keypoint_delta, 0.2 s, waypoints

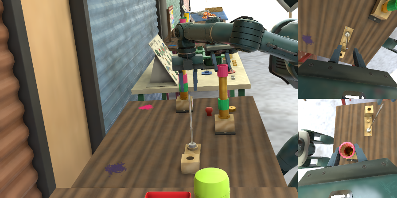R 272 345 1487, 4 79 -62, -100 0 -7, 43. L 113 370 1319, -1 100 0, 100 1 -4, 37. Base. Camera 1339, -3 29 96, 100 10 0

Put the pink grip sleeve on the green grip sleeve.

R500526500491500499509500501 B500500500
